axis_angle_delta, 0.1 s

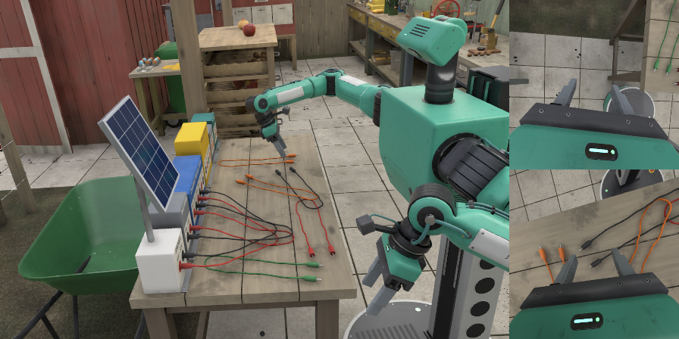R 403 -467 948, -41 9 -91, 21 98 0, 66. L 396 448 1034, 41 -10 -91, -25 -97 0, 66. Base. Camera 647 1039 1610, -8 -90 -44, -99 12 -8

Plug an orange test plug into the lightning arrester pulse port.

right position: -0.6 -0.6 0.0; rotation: -0.46 0.72 0.52 0.2
left position: 0.0 0.0 0.0
